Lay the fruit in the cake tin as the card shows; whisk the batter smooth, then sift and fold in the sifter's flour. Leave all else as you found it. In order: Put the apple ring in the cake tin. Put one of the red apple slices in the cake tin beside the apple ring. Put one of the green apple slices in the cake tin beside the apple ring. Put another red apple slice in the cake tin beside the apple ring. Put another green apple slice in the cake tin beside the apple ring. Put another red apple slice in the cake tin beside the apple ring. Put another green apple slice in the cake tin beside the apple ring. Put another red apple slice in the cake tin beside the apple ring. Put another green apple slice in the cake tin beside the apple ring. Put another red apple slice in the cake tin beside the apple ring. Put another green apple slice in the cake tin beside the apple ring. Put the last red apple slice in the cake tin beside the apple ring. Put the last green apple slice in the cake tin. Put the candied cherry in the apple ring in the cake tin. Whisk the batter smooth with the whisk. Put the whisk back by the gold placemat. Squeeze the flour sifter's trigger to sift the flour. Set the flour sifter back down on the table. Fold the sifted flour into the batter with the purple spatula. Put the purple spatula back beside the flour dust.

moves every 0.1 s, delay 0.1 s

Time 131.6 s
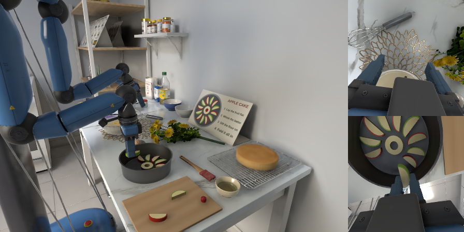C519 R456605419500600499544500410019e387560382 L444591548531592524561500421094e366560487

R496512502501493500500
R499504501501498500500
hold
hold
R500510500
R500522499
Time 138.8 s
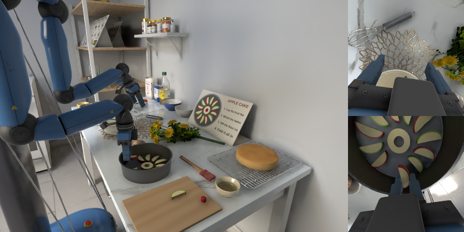C519 R451616429500600500504500400019e387560381 L444591548531592524561500421094e366560487

R500524499
R500514500500500500504
R500505500
hold
hold
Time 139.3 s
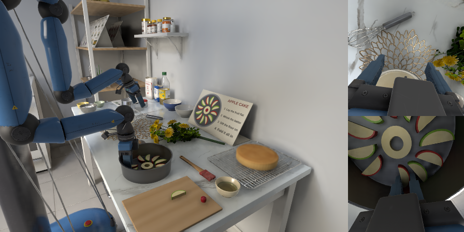C519 R451625429500600500504500400019e388560381 L444591548531592524561500421094e366560487

hold
R500500500
R500498500
R500488500
R500476499
R505462496500498500500
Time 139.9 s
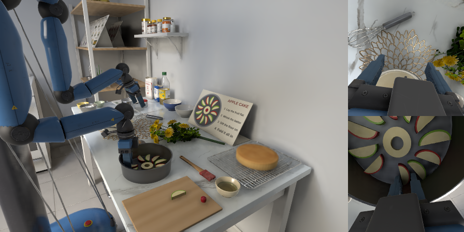C519 R451622429500600500504500400023e387560381 L444591548531592524561500421094e366560487

R512453491500496500509
R523458482500494500500
R534469474499491500500
R543483468499489500500
R547494465500487500500
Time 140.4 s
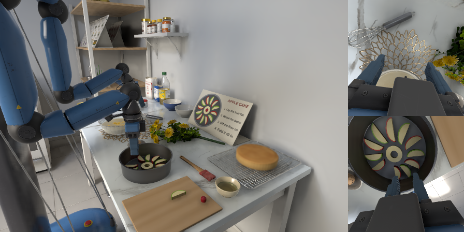C519 R463602420500600500515500401032e391560384 L444591548531592524561500421094e366560487

R547499463500487500500
R547499463499487500500
R547500463499487500500
R546502464499488499500
R545508465499489499500
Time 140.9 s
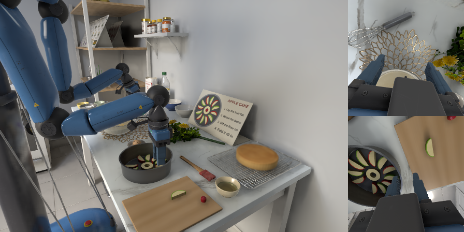C519 R488601400499600501538501408032e409559388 L444591548531592524561500421094e366560487

R542514468499491499500
R528520478499494499500
R514522489500497500500
R505514496500498500500
R501504499
